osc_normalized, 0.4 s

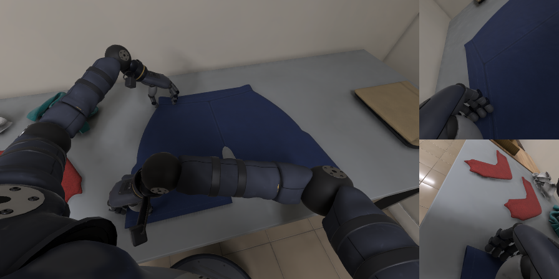R 200 267 820, 0 0 -100, -28 96 0, 50, tips 15 14 124, 21 80 125, 4 79 125, -12 80 122, -27 82 109. L 591 406 820, 0 0 -100, -66 75 0, 50, tips 15 -14 125, 21 -80 125, 4 -80 125, -12 -80 122, -28 -82 109. Base. Head 22 52. Camera 120 29 1327, 57 23 -79, 37 -93 0

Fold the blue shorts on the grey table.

[0.001, 0.001, -0.024, 0.000, 0.000, 0.000, -0.04, 0.000, 0.000, 0.000, 0.000, 0.000, 0.000, 0.000, 0.000, 0.000, 0.000, 0.000, 0.000, 0.000, 0.000, 0.000, 0.002, 0.001, -0.028, 0.000, 0.000, 0.000, -0.05, 0.000, 0.000, 0.000, 0.000, 0.000, 0.000, 0.000, 0.000, 0.000, 0.000, 0.000, 0.000, 0.000, 0.000, 0.000, 0.000, 0.000, 0.000, 0.000, 0.000]
